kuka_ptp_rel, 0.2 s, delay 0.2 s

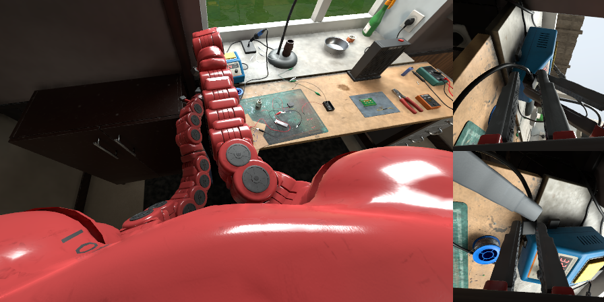R joints -41 31 19 4 -11 -28 80, 796 -86 72, 39 -14 -91, 91 22 35, 19. L joints 8 9 -21 22 2 -16 -120, 779 -53 62, 87 -44 -23, 29 7 95, 23. Torso joints 505. Camera 146 -11 590, 44 -8 -89, -18 -98 0

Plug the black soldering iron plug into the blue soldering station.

R: PTP_REL {A1 -0.12, A2 -0.03, A3 0.06, A4 0.05, A5 0.05, A6 -0.05, A7 -0.02}
R: GRIP(0.0)
L: PTP_REL {A1 0.17, A2 0.20, A3 0.07, A4 -0.32, A5 0.06, A6 0.25, A7 0.29}
